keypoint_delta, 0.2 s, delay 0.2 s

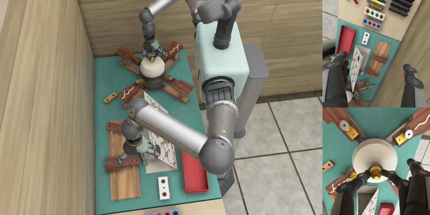R -64 1327 1272, 5 100 2, 95 -5 31, 20, tips 0 -21 144, 23 78 145, 0 17 146, -23 87 141. L -100 1065 475, 0 100 0, -93 0 -38, 126, tips 0 76 145, 23 -74 147, 0 -74 147, -23 -74 147. Base. Camera 1565, 0 83 56, 100 0 0

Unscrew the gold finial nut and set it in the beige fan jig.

R503498496521499496463500518t500515494i500500500m500478491r500500500 L500500500 B500500500
